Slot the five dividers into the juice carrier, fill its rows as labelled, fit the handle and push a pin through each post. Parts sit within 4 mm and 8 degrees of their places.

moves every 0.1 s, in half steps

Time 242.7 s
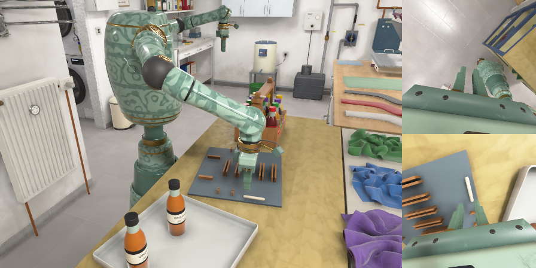C524 R536630442500600501472501404024e472540450 L534570715500600500509500400016e464530722

R498510482
hold
hold
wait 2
R500514500
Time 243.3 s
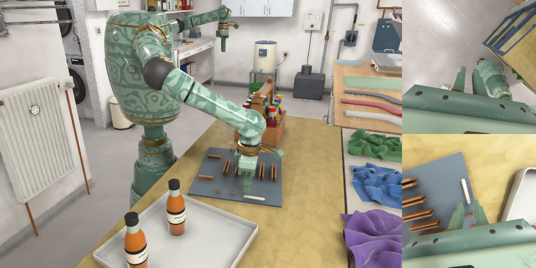C524 R536630441500600501472501404024e473541450 L534570715500600500509500400016e464530722

R500530500
R499538502
R499534502
R499526502
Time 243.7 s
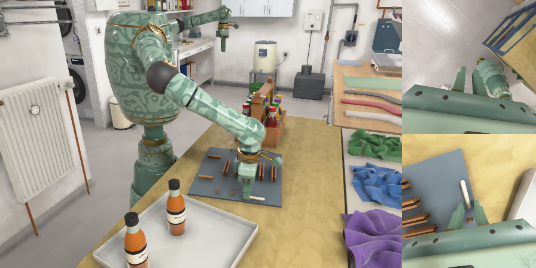C524 R536637441500600501472501404024e475544451 L534570715499600500509500400016e464530722

R498516499
hold
hold
R500500500500500500476
